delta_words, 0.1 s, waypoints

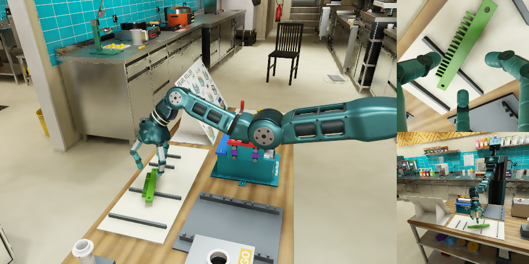R -158 515 751, -11 99 -9, 99 11 1, 65, tips 0 -41 153, 35 20 152, -35 20 152. Base. Camera 603, -1 47 88, 100 3 0

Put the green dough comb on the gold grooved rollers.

R right 1 down 18 near 23 tipaway 1 ccw 1 close 1t500500500i500500500m500500500 B500500500
